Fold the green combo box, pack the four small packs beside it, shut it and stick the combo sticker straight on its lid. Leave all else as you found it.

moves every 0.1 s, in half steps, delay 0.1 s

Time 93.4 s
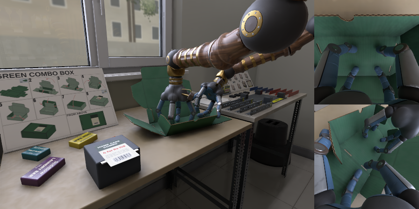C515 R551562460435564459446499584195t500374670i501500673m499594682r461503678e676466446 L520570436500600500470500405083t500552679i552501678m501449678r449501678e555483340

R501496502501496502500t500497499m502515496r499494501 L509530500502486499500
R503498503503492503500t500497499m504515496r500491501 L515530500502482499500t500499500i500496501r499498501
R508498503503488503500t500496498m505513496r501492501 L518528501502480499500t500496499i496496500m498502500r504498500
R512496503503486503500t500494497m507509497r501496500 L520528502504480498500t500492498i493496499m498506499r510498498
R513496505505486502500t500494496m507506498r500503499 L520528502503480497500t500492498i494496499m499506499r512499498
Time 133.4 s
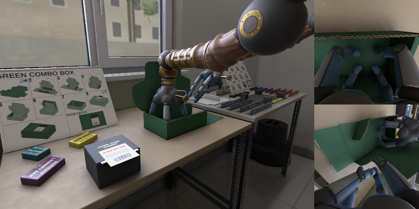C515 R555549475438569464423454544000t500526662i528505688m499540691r468503689e682461452 L511571429499600497485497401062t500545677i538500675m500464675r462500676e553484337

Rt500490508i496498488m501488485r505498487
Rt500485510i498496464m501488463r503497465
Rt500478513i506495452m501504449r495497454
Rt500481511i512497460m501505456r489498463
Rt500486508i511499480m500503477r490499479
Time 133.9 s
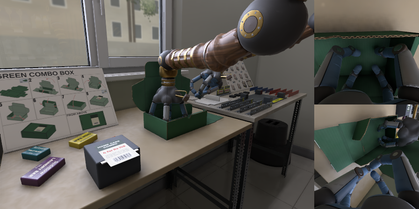C515 R555549475438569464423454544003t500507675i526501645m500529648r474500647e682461452 L511571429499600497485497401062t500545677i538500675m500464675r462500676e553484337

Rm500504493
Rt500499501i503500498m500502496r497500496
R498500501501500502500 Li506500502m500492503r494500502
R492512527512494512500 Lt500501501i507500502m500491503r493500502
R483528562526486526500i500500499 Li508500503m500490504r492500503
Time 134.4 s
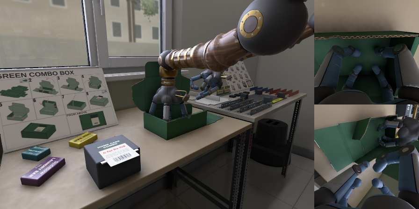C515 R555549476437569464423452543015t500500679i534500633m500534632r466500632e682461451 L511571429499600498485497401063t500545677i538500675m500463675r462500676e553484337

R478542560529484531500e442538466 Lt500502502r492500503
R476552536528488529500 Li508500503
R473552507523494523500 Lm500490504r492499503
R471544489516500517500 Li508499503
R479534472512504512500 Lm500490503
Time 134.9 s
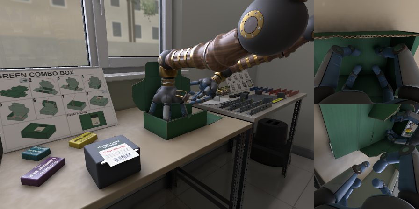C515 R548560487425559471435427521015t500500679i534500632m500534632r466500632e669468445 L511570429499600498485498401065t500546677i540501676m500462676r460501676e553484337

R489520465510506509500
R502508464509508507500 Lr492499502
R514500461509508505500e541528439
R517496458511508504500e544526435 L504526494504500498500
R512494453511506504500e539524433 Lt500502501
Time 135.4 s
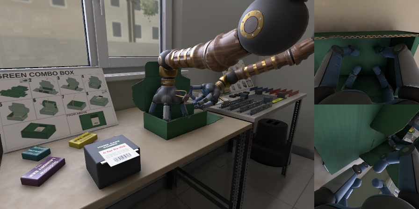C515 R548564478419555481442421517015t500500679i534500632m500534632r466500632e672476431 L511570429499600498484498401067t500546677i541501676m500460676r458500676e553484336

R504490448512502503500e531518441
R492486440513496501500e526512458
R477488438514488498500
R461492440513484499500
R449498452511486500500t500500499
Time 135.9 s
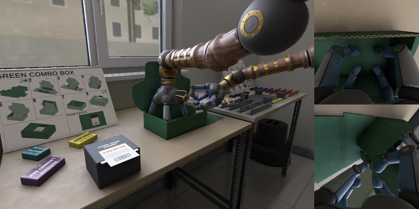C515 R546561463419556486443418505015t500500679i534500632m500534632r466500632e681480417 L511570429499600498484498401067t500546677i541501676m500460676r458500676e553484337

R438504468508492503500
R437508486505500507500
R441510499506510508500t500501500
R456510508508512508500t500502499
R476504506504508505500t500501500
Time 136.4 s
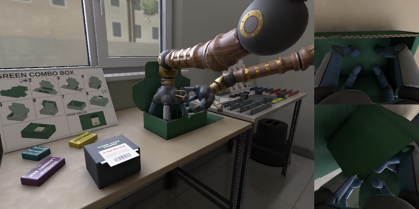C515 R530563458416553488446416499014t500500678i534500632m500534632r466500632e670483415 L511570429499600498485498401067t500546677i541501676m500460676r458500676e553484337

R505498502500502500500t500499500
R539490494495494493500t500499501
R566488496492488486500
R575488507493492483500e558478538
R574490520491496480500e553476542
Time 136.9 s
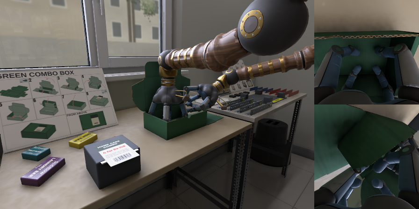C515 R539561458420558485442419499015t500500679i534500632m500534632r466500632e674482416 L511570429499600498485498401067t500546677i541501676m500460676r458500676e553484337

R571494528492496475500e543474549
R569494529490496472500
R571494524491496469500
R569496507490494467500
R562496482489494465500
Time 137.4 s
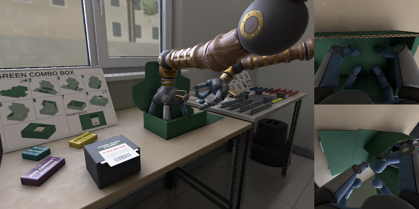C515 R559560465436574478424435503015t500500679i534500632m500534632r466500632e686475427 L511570430499600498485498401067t500546677i541501676m500460676r458500676e553484337

R552498460488496466500
R537498440487496471500
R522500440490496478500
R508500464
hold
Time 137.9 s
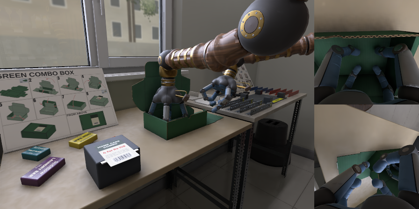C515 R570560453457585469410456506015t500500679i534500632m500534632r466500632e691470433 L511570430499600498485498401067t500546677i541501676m500460676r458500676e553484337

hold
hold
hold
hold
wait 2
R472498490497504499500
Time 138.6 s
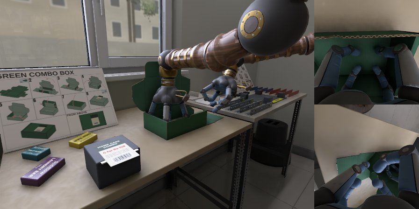C515 R570560452457585468410457506015t500500679i534500632m500534632r466500632e691470434 L511570430499600498485498401067t500546677i541501676m500460676r458500676e553484337

R446496482496510495500
R433494481496510495500
R432492488496510495500
R436492482497510497500
R441494469497510497500
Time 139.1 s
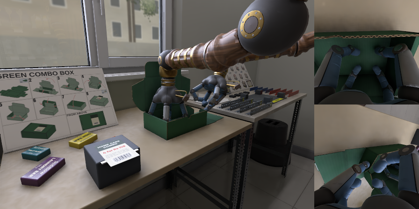C515 R556559449458585468409460515015t500500679i534500632m500534632r466500632e680473434 L511570430499600498485498401067t500546677i541501676m500460676r458500676e553484337

R452496455496508495500 L504526494
R464498446494504496500e473508492
R476500445494500496500
R489500450494496496500
R497500468495496498500
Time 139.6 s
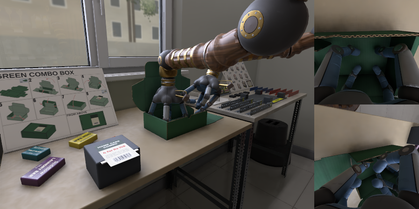C515 R546558437460585465408465520014t500501678i534500632m500534632r466500632e671475433 L511570430499600498485498401067t500546677i541501676m500460676r458500676e553484337

R501502493
R506502528503502503500t500498501
R515500561511506506500t500497501
R533498571512508503500
R547500564509508496500
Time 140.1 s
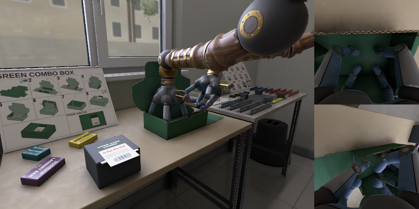C515 R548558443458585468409463520015t500500679i534500632m500534632r466500632e672475433 L511570430499600498485498401067t500546677i541501676m500460676r458500676e553484337

R556500554507514486500t500501500
R557498547508522477500t500501500
R553496542506530469500
R543496538506536465500e493490518
R528498534507540466500
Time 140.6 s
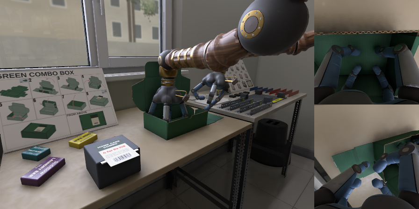C515 R564558458470593481409478536015t500500679i534500632m500534632r466500632e680473434 L511570430499600498485498401067t500546677i541501676m500460676r458500676e553484337

R513500531508542468500
R506502528511544469500
R502502525513546470500
R500502526514546472500
R500502524513542475500
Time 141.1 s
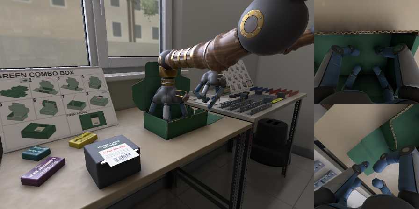C515 R568559467493600497428497570015t500500679i534500632m500534632r466500632e672473436 L511570430499600498485498401067t500546677i541501676m500460676r458500676e553484337

R499500513509526485500
R500500504504510494500
hold
hold
Rt500489504m500495502
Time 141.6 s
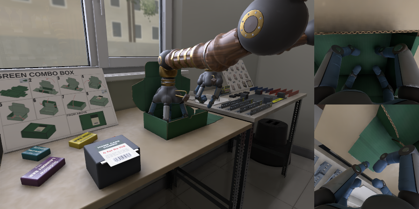C515 R569559470503600502441500581015t500500679i534500632m500534632r466500632e664474436 L511570430499600498485498401067t500546677i541501676m500460676r458500676e553484337

hold
Rt500489504m500500504
Rt500490502m500507506
Rt500491501m500508506
Rt500491501m500508506
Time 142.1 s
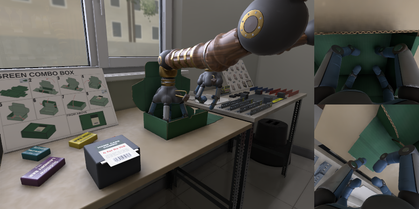C515 R569559470503600502441500580031t500484684i534500632m500535638r466500632e664474437 L511570430499600498485498401067t500546677i541501676m500460676r458500676e553484337

Rt500490501m500506505
Rt500489501m500504505
Rt500489501m500503504
Rt500489500m500503504
Rt500490500m500503504
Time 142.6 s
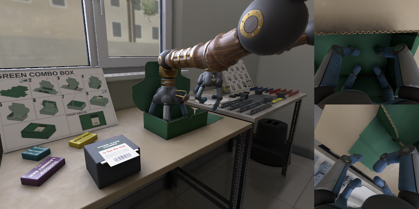C515 R569559470503600502441500580055t500468685i534500632m500543645r466500632e664474437 L511570430499600498485498401067t500546677i541501676m500460676r458500676e553484337

Rt500490499m500502504
Rt500488500m500502504
Rt500486500m500502504
Rt500484500m500503504
Rt500483500m500503504
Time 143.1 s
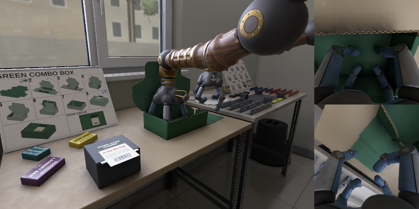C515 R569559470503600502441500580079t500448685i534500632m500547652r466500632e664474436 L511570430499600498485498401067t500546677i541501676m500460676r458500676e553484337

Rt500483499m500503504
Rt500483498m500503504
Rt500483498m500503504
Rt500482497m500503503
Rt500483496m500503503
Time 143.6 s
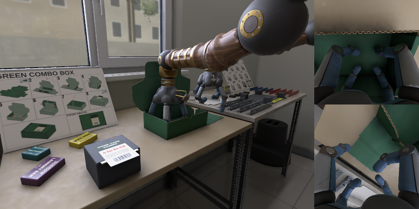C515 R569559470503600502441500580112t500420683i534500632m500552658r466500632e664474436 L511570430499600498485498401067t500546677i541501676m500460676r458500676e553484337

Rt500488497m500503503
Rt500494498m500503503
Rt500496499m500503503
Rt500497500m500503503
Rm500504503
Rt500499500m500504503
Rm500504503
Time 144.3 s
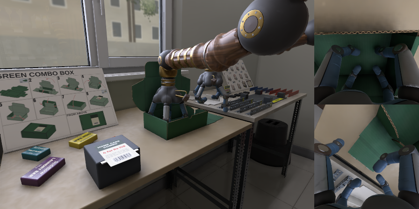C515 R569559470503600502441500580136t500403679i534500632m500559665r466500632e664474437 L511570430499600498485498401067t500546677i541501676m500460676r458500676e553484337

Rm500504503
Rm500504503
Rm500504503
Rm500504502
Rm500504502
Rm500504502
Rm500504502
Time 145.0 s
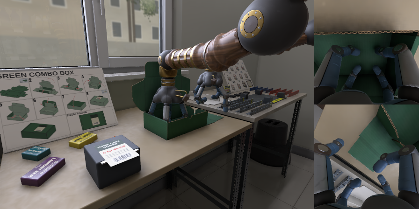C515 R569559470503600502441500580146t500403679i534500632m500568672r466500632e664474436 L511570430499600498485498401067t500546677i541501676m500460676r458500676e553484337

Rm500504502
Rm500504502
Rm500504502
Rm500504502
Rm500504502
Rm500505502
Rm500505501
Rm500505501
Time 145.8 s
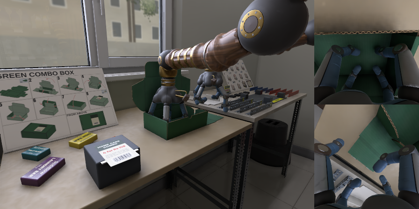C515 R569559470503600502441500580157t500403679i534500632m500579676r466500632e664474437 L511570430499600498485498401067t500546677i541501676m500460676r458500676e553484337

Rm500505501
Rm500505501
Rm500505501
Rm500505501
Rm500505501
Rm500505501
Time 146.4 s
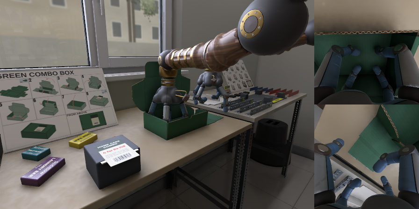C515 R569559470503600502441500580165t500403679i534500632m500588678r466500632e664474437 L511570430499600498485498401067t500546677i541501676m500460676r458500676e553484337

Rm500505500
hold
Rm500502500
hold
R497520499
R497550499500498500500
